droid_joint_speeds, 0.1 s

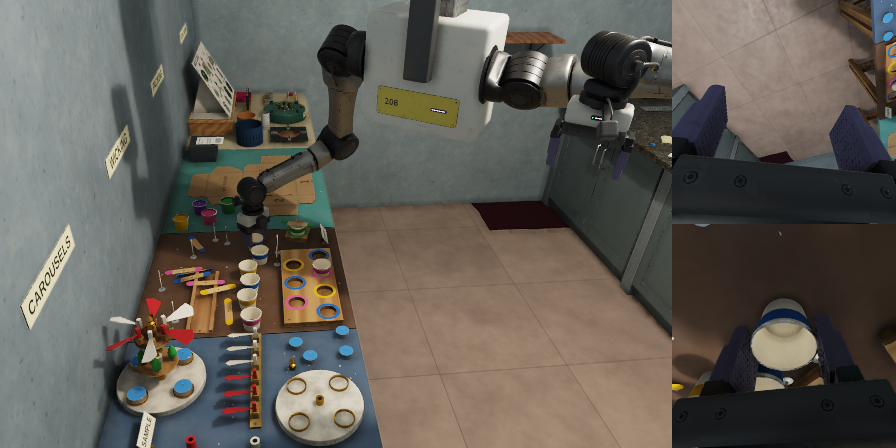R joints -31 11 31 96 25 -75 70, 130 -484 42, 0 0 -100, -98 17 0, 52. L joints 147 78 -127 122 109 -100 42, 369 402 627, 0 0 -100, 0 -100 0, 94. Torso joints 597. Base. Camera 1298 408 1000, -76 -39 -53, -47 88 3

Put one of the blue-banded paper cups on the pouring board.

[-0.27, 0.11, -0.07, 0.56, 0.14, -0.27, 0.02, 0.45, 0.00, 0.00, 0.00, 0.00, -0.01, 0.00, 0.00, 0.00, 0.003, 0.000, 0.000, 0.00]
